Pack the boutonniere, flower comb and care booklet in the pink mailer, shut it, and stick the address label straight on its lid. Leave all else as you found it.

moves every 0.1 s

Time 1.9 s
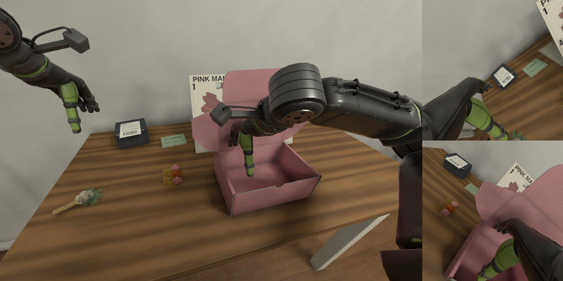C536 R520568328500600499475501597096t515488623i521606624m504606625r487607622l472604602e601540308 L420547340501600500526500403096t515512623i521394624m504394625r487393622l472396602e387537263

R500499499t500501500i500499500m500499500r500499500l500499500 L500499499t500499500i500501500m500501500r500501500l500501500
R504498499500500502500t500512501i500488501m500488500r500488500l500491505 L498503496500499500500t500489501i500512501m500512500r500512500l500509505
R510497499500501505500t500512501i500486501l500492504 L495510490500497500500t500488501i500514501r500512500l500508504
R519497499499502510500t500514501i500487500m500488500r500489500 L489521482500493500500t500486501i500513500m500512500r500512500
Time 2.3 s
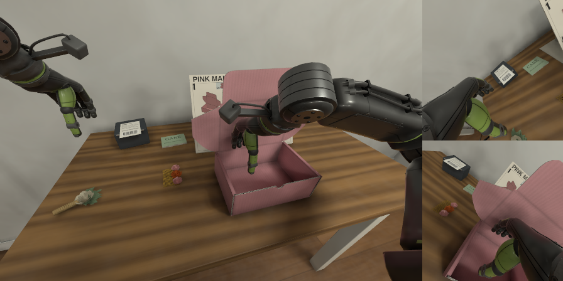C536 R523568328495600499476500597080t515499624i521593625m504595625r488596622l472596607e604541305 L419550337501600500529499404080t515501624i521407625m504405625r488404622l472404607e385538262

R527496500499503515500t500513500i500488500m500488500r500488500l501489503 L484531475500490500500t500487500i500512500m500512500r500512500l501511503
R532495500499503517500t500512500i500488500m500488500r500488500l500487502 L482536471500489500500t500488500i500512500m500512500r500512500l500513502
R534494500498503518500t500512500i500488500m500488500r500489500l500488501 L482537471500489500500t500488500i500512500m500512500r500512500l500512501
R534494501498503519500t500511500i500488500m500488500r500488500l500493499 L485531476499491500500t500489500i500511500m500512500r500512500l500507499
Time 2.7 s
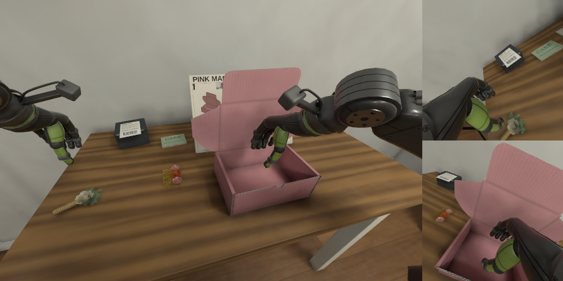C536 R536566329469595497481497598050t515514625i521578625m504581625r488581622l473580610e621550288 L411566325501600500544500410050t515486625i521422625m504420625r488419622l473420610e377546251

R533495501498504519500t500510500i500495500m500489500r500489500l500493499 L489521484499494500500t500491500i500505500m500507500r500506500l500506499
R533496500498504519500t500502500i500495500m500495500r500495500l500497500 L493514489499496500500t500498500i500504500m500505500r500505500l500503500
R533495500498503518500t500502500i500498500m500497500r500497500l500496500 L495510492499497500500t500497500m500503500r500503500l500503500
R529496501499503516500 L496508493500497500500i500502500m500501500
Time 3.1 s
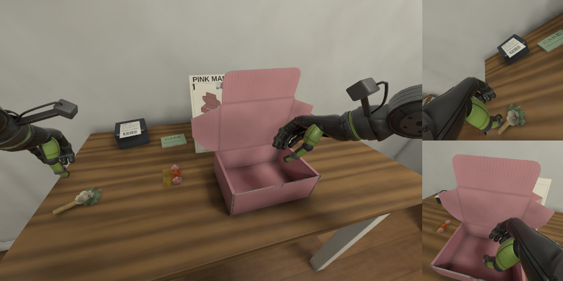C536 R550563330444583497488495599037t515520625i521572625m504572625r488573622l473575609e632556263 L408572320501600499550499413038t515480625i521428625m504427625r488426622l473425609e374550245

R522497501499502513500t500507498i500496499m500497499 L496508494500497500500t500493499i500504500m500502500
R513498500499501508500t500502500i500498500m500499500r500499500 L495508494t500498500i500501500
R505499500t500505499i500497499m500498499 L495508494500498500500t500501500i500499500m500501500
Rt500498501i500502501m500501501 L495508494500497500500
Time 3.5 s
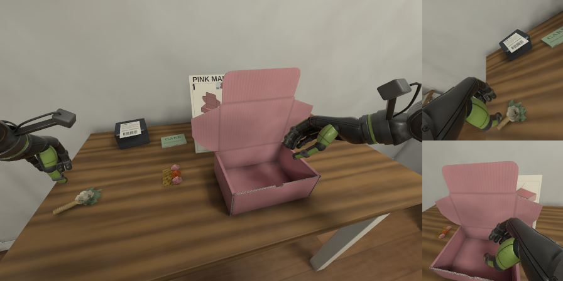C536 R554563330436577497490495599030t515525624i521568625m504570625r488572622l473574609e633557253 L406576318501600499553499415034t515478624i521429625m504428625r488427622l473425609e373552242

Rm500501500 L495508494e498499492
L496507494500498500500
Ri500501500 L496507494500497500500
L496508494
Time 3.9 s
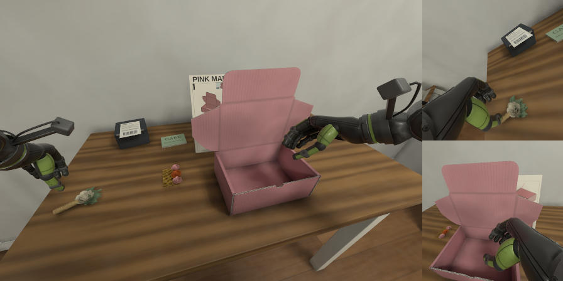C536 R554563330436577497490495599034t515522625i521571626m504572625r488572622l473574609e633557253 L405579315501600499556499417036t515479624i521428625m504428625r488427622l473425609e372552239

L495508494499498500500
L495508494500497500500
L496507494500497500500
L497506495
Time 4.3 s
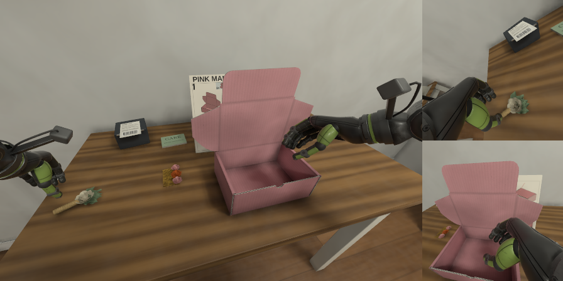C536 R554563330436577497490495599034t515522625i521571626m504572625r488572622l473574609e633557253 L403583312501600499559499419036t515479624i521428625m504428625r488427622l473425609e371553236

L497505497500499500500
L498503498
hold
hold
L500500500
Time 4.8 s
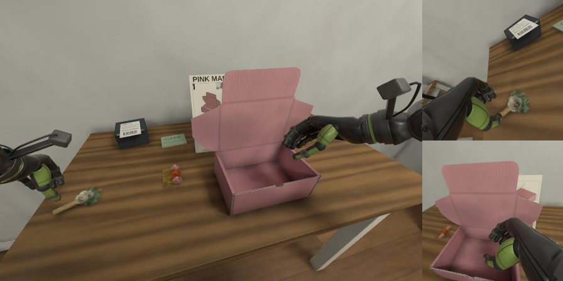C536 R554563330436577497490495599034t515522625i521571626m504572625r488572622l473574609e633557253 L403584312501600499559499420036t515479624i521428625m504428625r488427622l473425609e370554234

L500505500
L500512500
L499520499499499499500
L499525499
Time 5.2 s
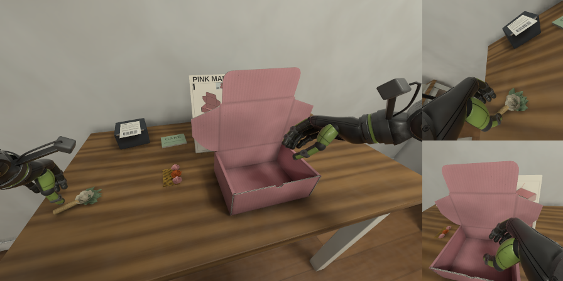C536 R554563330436577497490495599034t515522625i521571626m504572625r488572622l473574609e633557253 L403589311501600498560498420036t515479624i521428625m504428625r488427622l473425609e370556234

L499523499
L500518499
L500514499
L500512500
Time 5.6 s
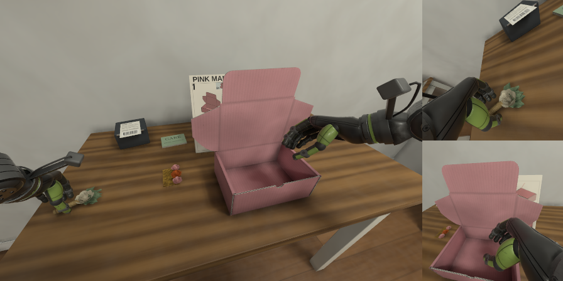C536 R554563330436577497490495599034t515522625i521571626m504572625r488572622l473574609e633557253 L403597311501600498560498420036t515479624i521428625m504428625r488427622l473425609e370558232

L500509500
L500506500
hold
L500505500m500499500
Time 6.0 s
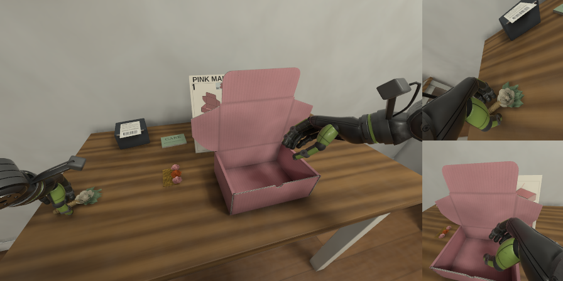C536 R554563330436577498490495599034t515522625i521571626m504572625r488572622l473574609e633557253 L403599311501600499560499420036t515479624i521428625m504428625r488427622l473425609e370559232

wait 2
L500503500t500495500i500504500m500504500r500505500l500504500
L500501500
R499499501 L500500500m500505500r500505500l500504500
Lt500496500i500505500m500504500r500505500l500505500
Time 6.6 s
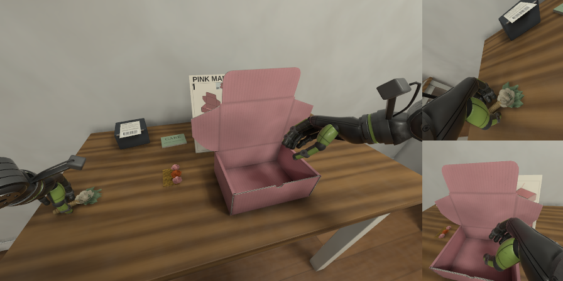C536 R554563330436577497490495599034t515522625i521571626m504572625r488572622l473574609e633557253 L403599311501600499560498420028t515474624i521431625m504432625r488432622l473429609e370559232

L500499500t500496500i500504500m500504500r500505500
Lt500496500i500504500m500505500r500505500l500505500
Lt500496500i500505500m500505500r500505500l500505500
Lt500496500i500505500m500505500r500505500l500505500
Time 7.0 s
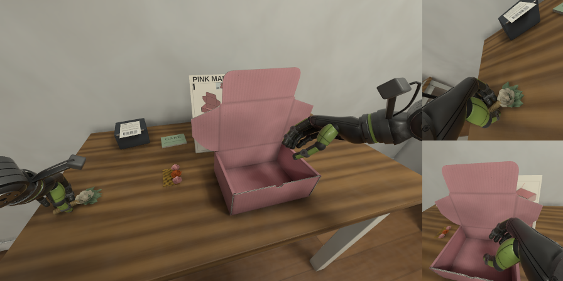C536 R554563330436577497490495599034t515522625i521571626m504572625r488572622l473574609e633557253 L403599311501600498560498420018t515470624i521436625m504438625r488438622l473435609e370559232

Lt500496500i500505500m500505500r500505500l500505500
Lt500496500i500505500m500505500r500505500l500505500
Lt500501500i500505500m500505500r500505500l500505500
Lt500497499i500501499m500500499l500504500
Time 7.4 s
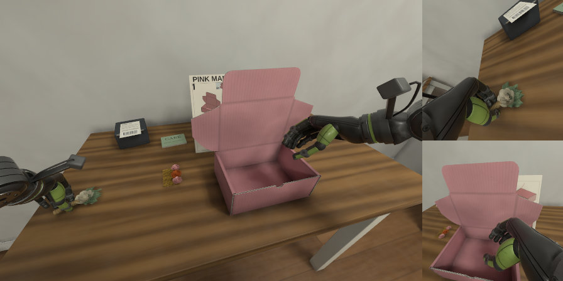C536 R554563330436577497490495599034t515522625i521571626m504572625r488572622l473574609e633557253 L403599311501600498560498420011t515468625i521441626m504443626r488444622l473442609e370559232

Lt500492498i500502499m500500499
Lt501486496i500503498m500500499
L500498500i500505498m500502499r500502499
L500494500i500507498m500503499r500503499l500501500
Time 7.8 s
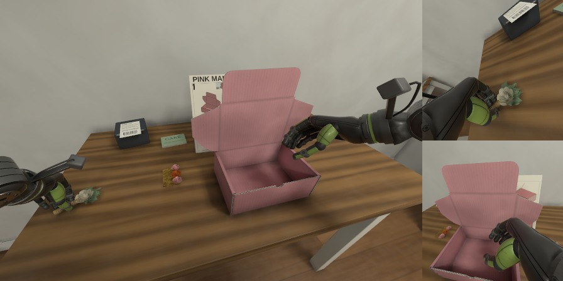C536 R554563330436577497490495599034t515522625i521571626m504572625r488572622l473574609e633557253 L403599311501600498560498420010t516465624i521440625m504442625r487445622l473444609e370559232

L499486500t500490497m500504499
L499479500
L500478499m500503499
L500482499
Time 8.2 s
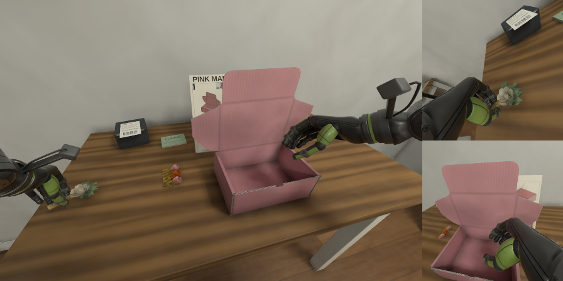C536 R554563330436577497490495599034t515522625i521571626m504572625r488572622l473574609e633557253 L403591311501600498560498420009t516466624i521440626m504443625r487447622l472445609e370557233

L499490500
hold
L500499500
hold
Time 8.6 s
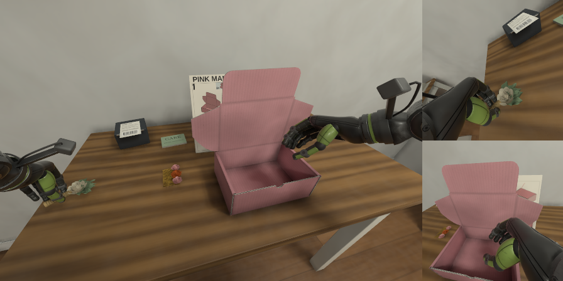C536 R554563330436577497490495599034t515522625i521571626m504572625r488572622l473574609e633557253 L403589311501600498560498420009t516466624i521440626m504443625r487447622l472445609e370556234

Le500496499
R500495500e500499501 L500496500e500492499
R500488500e500493502 L499489500e500488499
R499481500e500487503 L499481500e500485501
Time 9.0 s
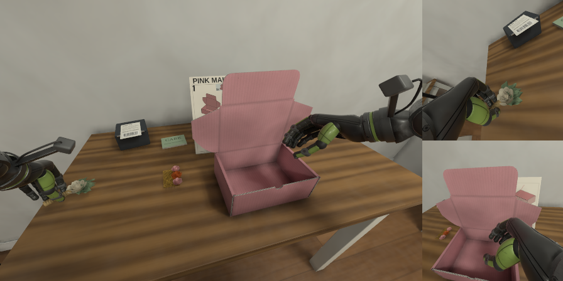C536 R554561330436577497490495599034t515522625i521571626m504572625r488572622l473574609e633558253 L403588311501600498560498420009t516466624i521440626m504443625r487447622l472445609e370555233

R499477500e500482503 L499476500t499489497e500482501
R499478500e500481501 L500479500e500480501
R500480500e500479499 L500480501e500479500
R500479500e500478499 L500479500e500479500
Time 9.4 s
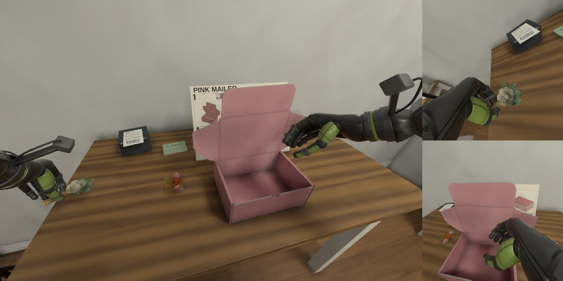C536 R554561330436577497490495599034t515522625i521571626m504572625r488572622l473574609e633559254 L403587311502600498560498420009t516466624i521441625m504443625r487447622l472445609e370556234

R500477500e500478500 L499477500e500479500
R499478500e500479500 L499478500e500479500
R499479500e500479500 L500479500e500478500
R499478500e500478500 L500479500e500478500
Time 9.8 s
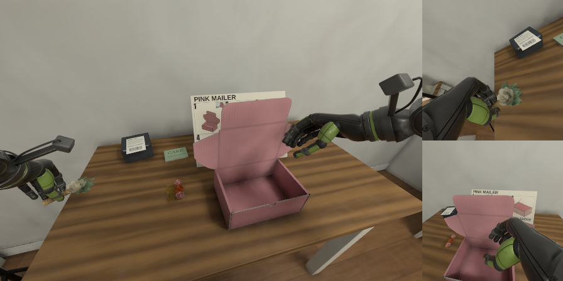C536 R554561330436577497490495599034t515522625i521571626m504572625r488572622l473574609e633559254 L403587311502600498560498420009t516466624i521441625m504443625r487447622l472445609e370556234

R500481500e500478498 L500481500e500479499
R500488500e500482496 L500487500e499483498
R500495499
Lt498489497
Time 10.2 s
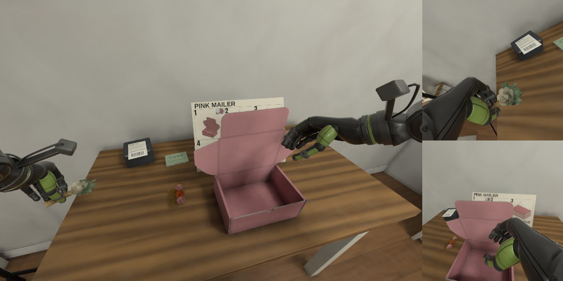C536 R554563330436577497490495599034t515522625i521571626m504572625r488572622l473574609e633558253 L403589311501600498560498420009t516466624i521441625m504443625r487447622l472445609e370555233

hold
hold
hold
B500498498
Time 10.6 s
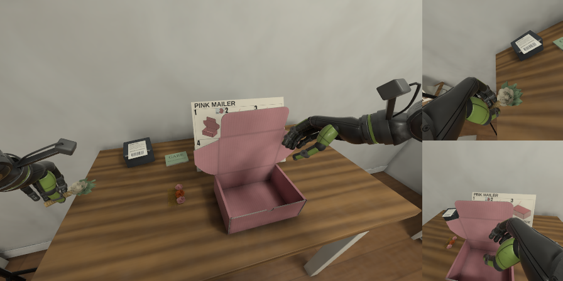C536 R554563330436577497490495599034t515522625i521571626m504572625r488572622l473574609e633558253 L403589311502600498560498420009t515466625i521441625m504443625r487447622l472445609e370555233

B497489486
B493474468
B489461452
B488455445
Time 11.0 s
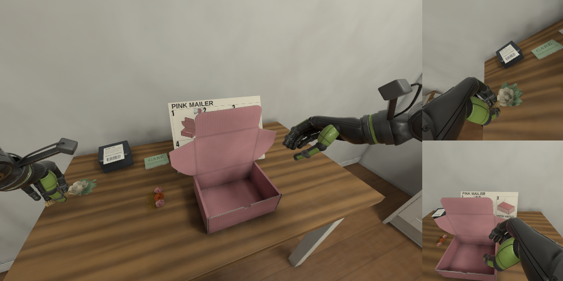C536 R556563330436577497490495599034t515522625i521571626m504572625r488572622l473574609e632558255 L404589311502600498560497420009t515466625i521441625m504443625r487447622l472445609e369555231

B488457448
L497500498 B491465458
B495480475
hold
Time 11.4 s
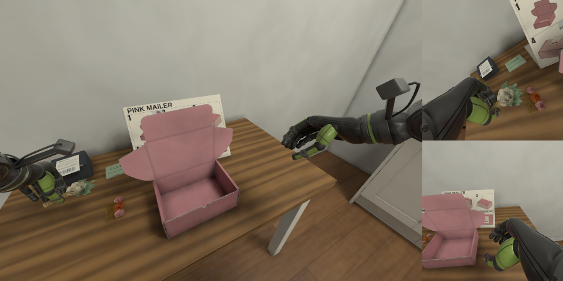C536 R553563330435576497490495599034t515522625i521571626m504572625r488572622l473574609e630558254 L401588311501600498560498420009t515466625i521441625m504443625r487447622l472445609e367555232

hold
hold
hold
hold
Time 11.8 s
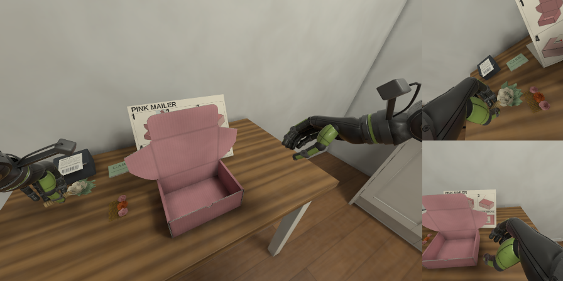C536 R555563330436577497490495599034t515522625i521571626m504572625r488572622l473574609e634558253 L403589311502600498560497420009t515466625i521441625m504443625r487447622l472445609e371555233

hold
hold
hold
hold
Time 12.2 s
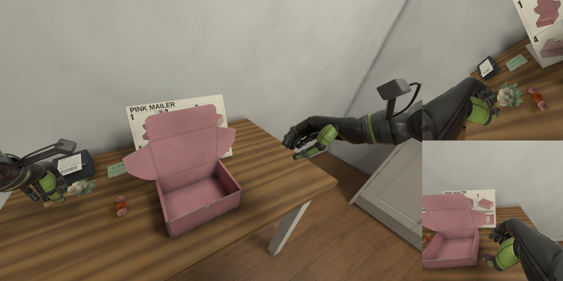C536 R554563330436577497490495599034t515522625i521571626m504572625r488572622l473574609e633558253 L403589311501600498560498420009t515466625i521441625m504443625r487447622l472445609e370555233

hold
L509500499500499500500
L520501498500498500500
L534502497500497500500
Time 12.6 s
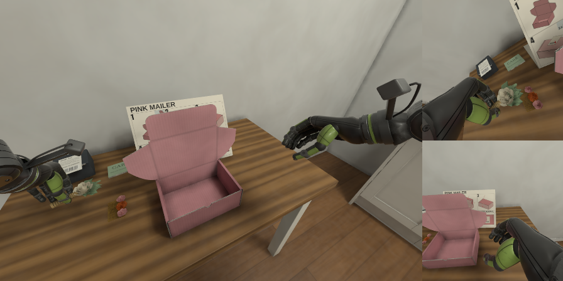C536 R554563330436577497490495599034t515522625i521571626m504572625r488572622l473574609e633558253 L408589310502600498562498421009t515466625i521441625m504443625r487447622l472445609e371555236

L543502497500496500500
L549503497500495500500e517496545
L551504497500495500500e523484547
L551503500500495500500e528474547
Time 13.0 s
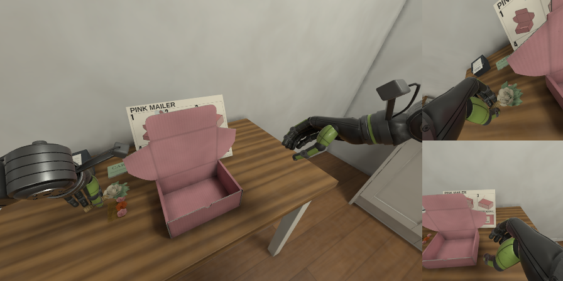C536 R554563330436577497490495599034t515522625i521571626m504572625r488572622l473574609e633558253 L430591310501600498567498426009t515466625i521441625m504443625r487447622l472445609e378552254

L549503504500495500500e534468545
L549503510500495500500e539465543
L548504513500495500500e547465540
L548504515500495500500e551465535
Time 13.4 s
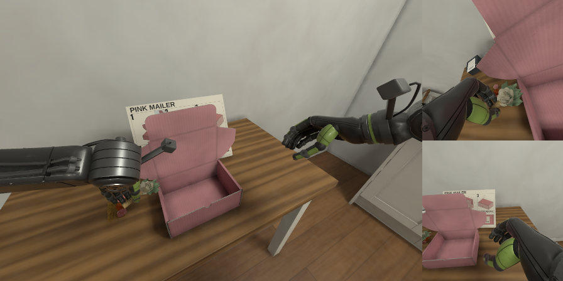C536 R554563330436577497490495599034t515522625i521571626m504572625r488572622l473574609e633558253 L451593314501600498573498431009t515466625i521441625m504443625r487447622l472445609e395538273

L547503515500495499500e554466528
L547503515501495499500e557469523
L546503515501495500500e555484521
L547503515500495500500e553499521
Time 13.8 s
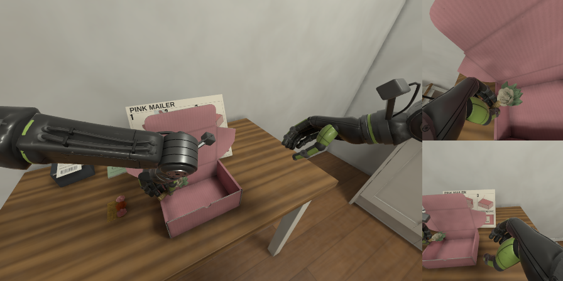C536 R554563330436577497490495599034t515522625i521571626m504572625r488572622l473574609e633558253 L469595321501600499578499437009t515466625i521441625m504443625r487447622l472445609e418526285

L548504514500495499500e551506519
L547504514501495499500e549515518
L544503514501495499500e544527517
L534503510500496499500e534522511
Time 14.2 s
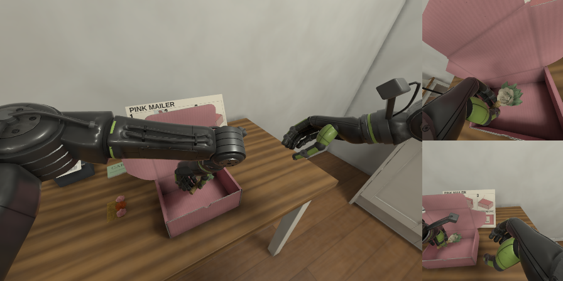C536 R554563330436577497490495599034t515522625i521571626m504572625r488572622l473574609e632558253 L492597329501600498583498444009t515466625i521441625m504443625r487447622l472445609e439532293

L523502506e524511505
L510500503501499500500e514504502
L502499500
hold
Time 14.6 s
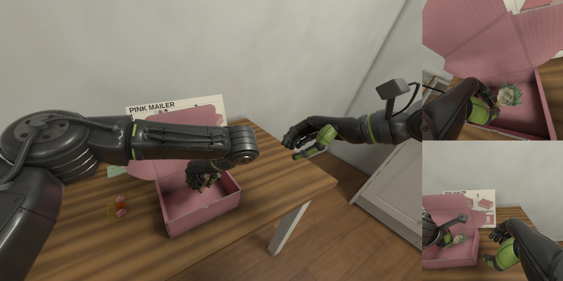C536 R554563330436577497490495599034t515522625i521571626m504572625r488572622l473574609e633558253 L496597330501600499584498445009t515466625i521441625m504443625r487447622l472445609e445536294

hold
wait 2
L499498499
hold
hold
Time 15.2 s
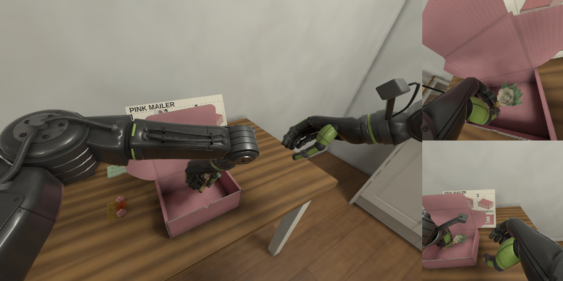C536 R554563330436577497490495599034t515522625i521571626m504572625r488572622l473574609e633558253 L496597330501600499584498445009t515466625i521441625m504443625r487447622l472445609e445536294

hold
L499507499
L499516499e500517504
L499528499e499532507
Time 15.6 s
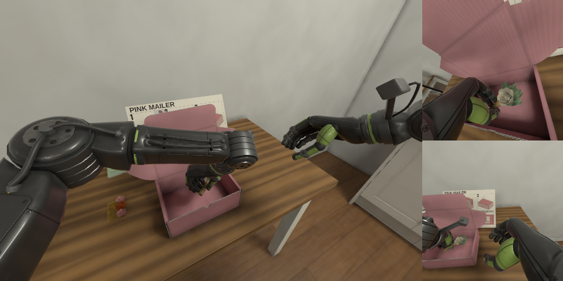C536 R554563330436577497490495599034t515522625i521571626m504572625r488572622l473574609e633558253 L496602330501600499584498445009t515466625i521441625m504443625r487447622l472445609e445539295

L499536499e499540507
L499540499e501540505
L500538499e501539503
L500530499501500499500e502530501
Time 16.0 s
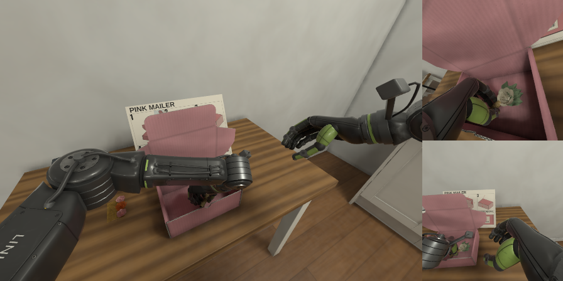C536 R554563330436577497490495599034t515522625i521571626m504572625r488572622l473574609e633558253 L496619330501600499584498445009t515466625i521441625m504443625r487447622l472445609e445556297

L500521499e501521500
Re500500499 L499513499e499518499
L499507499e500513499
Le500507499
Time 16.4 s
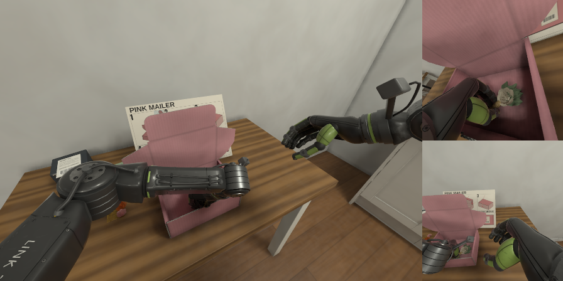C536 R554563330436577497490495599034t515522625i521571626m504572625r488572622l473574609e633558253 L496624330502600499584498445009t515466625i521441625m504443625r487447622l472445609e444563297

hold
hold
hold
L500500499t499494498i499503499m500501500r500501500
L499501499t500499500i500501500m500501500r500501500
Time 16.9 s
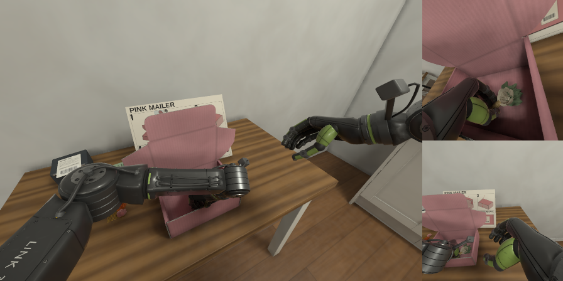C536 R554563330436577497490495599034t515522625i521571626m504572625r488572622l473574609e633558253 L496625330502600499584498445010t515466625i521441625m504442626r487446622l472445609e444565297

Lt500502500i500498500m500498500r500498500l500498500
L499499499t500504500i501496500m500496500r500496500l500495500
L500495499t500510499i500489499m500491499r500482501l499486500
L500488499t500520499i500480500m500479500r500474499l499480501
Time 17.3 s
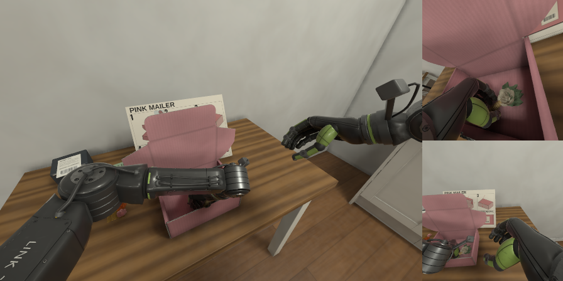C536 R554563330436577497490495599034t515522625i521571626m504572625r488572622l473574609e633558253 L496624330502600499584498445024t515474624i521433625m504436625r487435623l472435610e444565297

L499475499t500516500i500484500l500481500
L498463499r501490499l500487499
L497454498500501500500r500497500l501493499e498466500
L495454497500503500500e496453498
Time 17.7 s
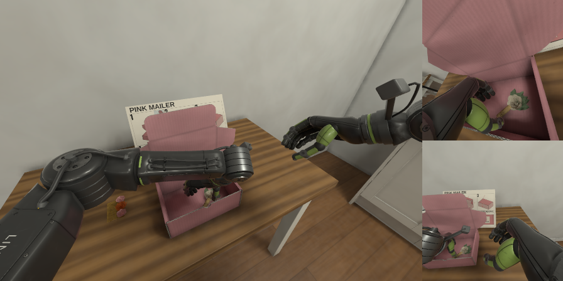C536 R554563330436577497490495599034t515522625i521571626m504572625r488572622l473574609e633558253 L496607330502600500583498444052t515487625i521420625m504420625r487419622l472418609e443555297

L487465495500508501500e486456495
L479479492500513501500e473470493
L473490491500516500500e465475490
L470496490500518500500e462481488
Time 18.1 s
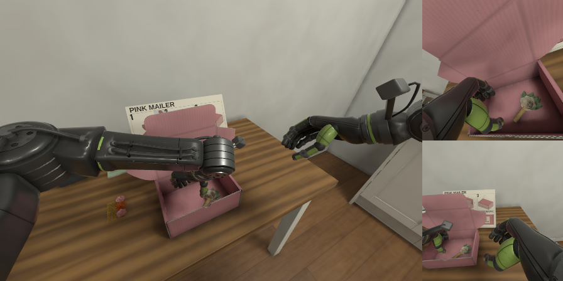C536 R554563330436577497490495599034t515522625i521571626m504572625r488572622l473574609e632558253 L488600327501600500572499431052t515487625i521420625m504420625r487419622l472417609e432540294

L469497489500519500500e458489486
L469497489499519500500e457495484
L469497490500518500500e457497481
L469497490500518500500
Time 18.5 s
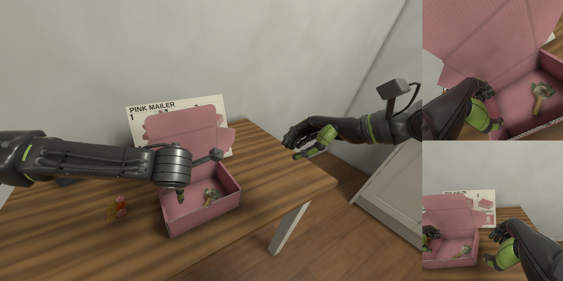C536 R554563330436577497490495599034t515522625i521571626m504572625r488572622l473574609e633558253 L473599322501600499547499412052t515487625i521420625m504420625r487419622l472417609e413537286

L469498489500519500500
L469498489500519500500e457511472
L469497490500519501500e457511468
L469497490500519500500e461507463
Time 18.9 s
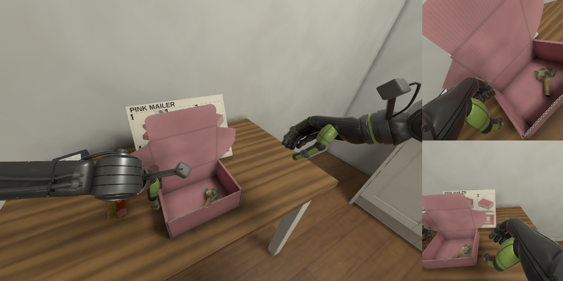C536 R554563330436577497490495599034t515522625i521571626m504572625r488572622l473574609e633558253 L460598318501600499519499402052t515487625i521420625m504420625r487419622l472417609e394540273

L469498489500518500500
L469498489500518500500
L469498490500519500500
L469498490500520500500
